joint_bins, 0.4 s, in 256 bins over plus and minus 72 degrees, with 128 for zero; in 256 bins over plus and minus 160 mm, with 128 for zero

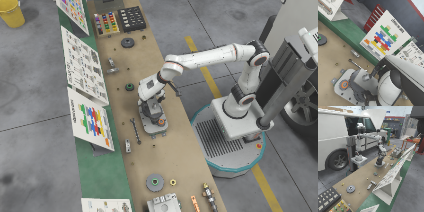R joints 0 3 86 -26 73 -20, 623 -6 996, -14 -10 -99, 99 -2 -14, 33, tips 19 29 168, 22 104 169, 9 64 89, -14 60 79, -32 60 72. Torso joints 286. Base. Camera 790 641 2060, -15 -50 -85, -96 28 1

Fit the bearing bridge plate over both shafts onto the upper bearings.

128 128 126 127 130 127 62 129 127 128 128 128 128 128 128 128 128 128 128 128 128 128 128 128 128 128
